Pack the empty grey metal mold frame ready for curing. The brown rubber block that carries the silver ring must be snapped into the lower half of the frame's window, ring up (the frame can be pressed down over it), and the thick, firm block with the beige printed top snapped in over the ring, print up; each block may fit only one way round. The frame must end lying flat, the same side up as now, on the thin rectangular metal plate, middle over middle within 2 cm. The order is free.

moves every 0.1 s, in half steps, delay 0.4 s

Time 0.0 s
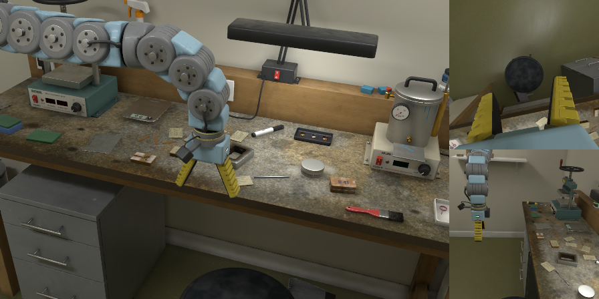C530 R497655468500600500405500530092e442577480

hold
R500504500
R500512500e500512500
R500524500e500526500
R498536499e500536500
R500544500e500542500
R500552500e500548500
R500550500e500548500
R500544500e500544500
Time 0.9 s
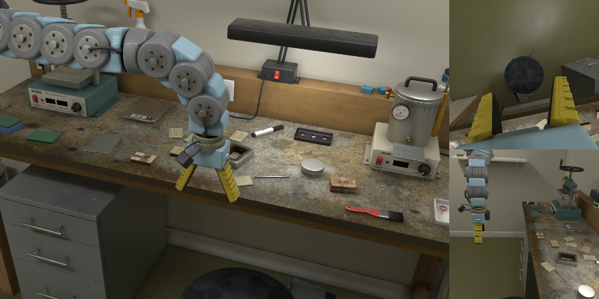C530 R497659468500600500405500530092e442580480

R500544500e500544500
R500544500e500544500
R500542500e500542500
R500540500e500540500
R500540500e500540500
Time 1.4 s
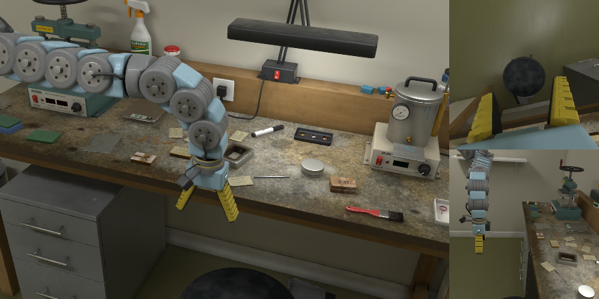C530 R497672468500600500405500530092e443593480

R500540500e500540500
R500538500e499538502
R500540500e499540502
R499544502e500544500
R500538500e500538500
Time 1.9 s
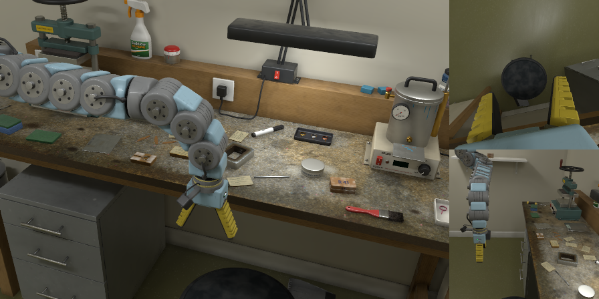C530 R497684468500600500405500530092e443605480

R500532500e500536500
R500528500e497534501
R500520500e499524502
hold
hold
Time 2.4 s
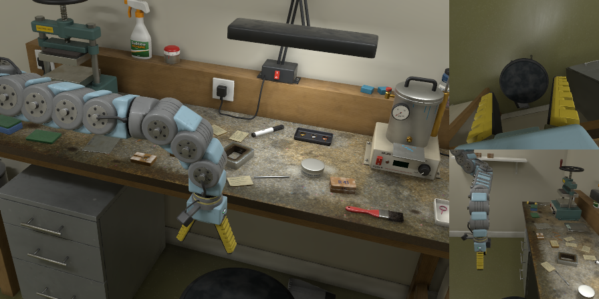C530 R497695468500600500405500530092e443616480

hold
hold
hold
R493500530
R486498560
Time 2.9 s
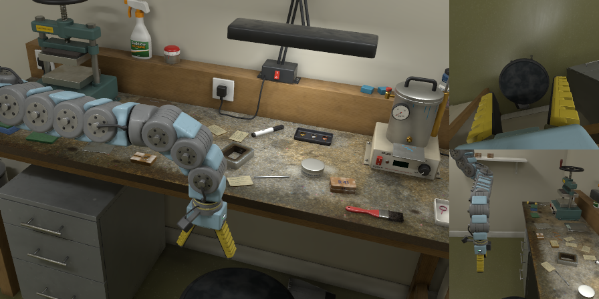C530 R497698468500600500405500530092e442621480

R481498585497500501500
R479496589
R476496599
R474498595
R472498594497500501500
R469498595
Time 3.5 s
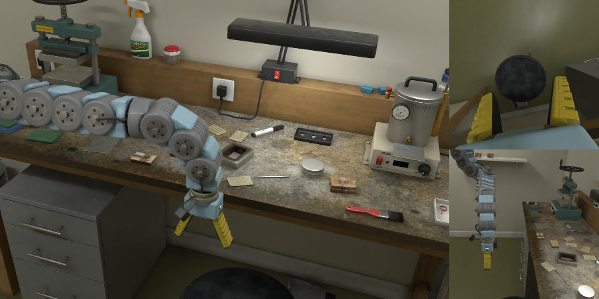C530 R494698479500600499405500530092e439620489

R468498594499500502500
R464498592499500502500
R461498590
R459498589499500502500
R457498588497500501500
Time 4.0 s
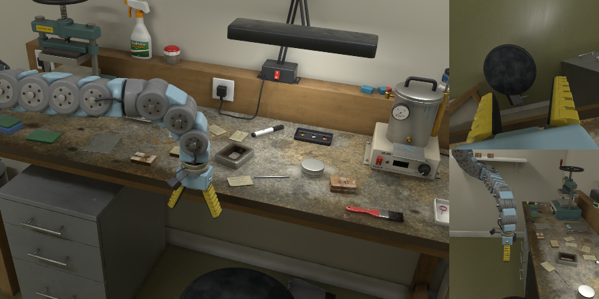C530 R487697506500600498405501530092e431618508

R454498586
R450498584499500502500
R449498582499500502500
R447496583
R442496582497500501500
